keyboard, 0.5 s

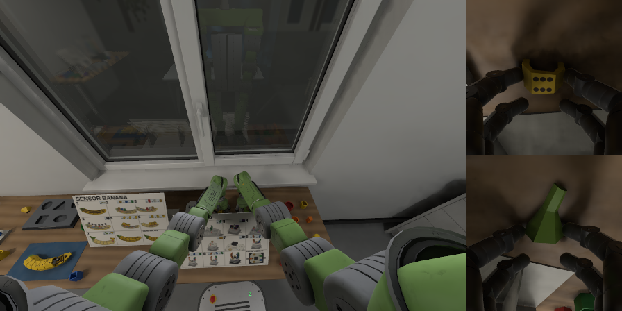R 82 897 379, 14 95 -28, 90 0 44, 38, tips 18 -27 147, 18 27 147, -18 25 146, -18 -25 146. L -77 899 372, -2 98 -21, 100 0 -10, 38, tips 19 26 147, 18 -28 146, -18 -25 146, -18 25 146. Base. Camera 918, 0 73 69, 100 0 0

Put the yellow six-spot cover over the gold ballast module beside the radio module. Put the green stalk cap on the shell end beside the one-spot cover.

R> r14 w1 x17 thumb 0 6 -1 index 0 -9 -2 middle 0 -3 -1 ring 0 3 -1 L> r15 x15 thumb 0 1 0 index 0 -1 1 middle 0 -1 1 ring 0 2 1
